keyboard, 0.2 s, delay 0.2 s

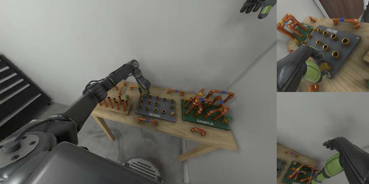R 341 37 362, 0 100 -1, 36 0 93, 96, tips 15 -12 123, 21 106 124, 4 106 125, -13 107 122, -28 104 102. L 36 526 465, -1 100 0, -80 -1 60, 18, tips 17 -30 124, 24 -62 125, 6 -63 125, -10 -41 58, -22 -41 52. Base. Camera 559, 0 74 68, 100 0 0

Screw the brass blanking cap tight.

R> a1 L> a1 f1 x15 thumb -1 0 0 ring 0 -1 -1
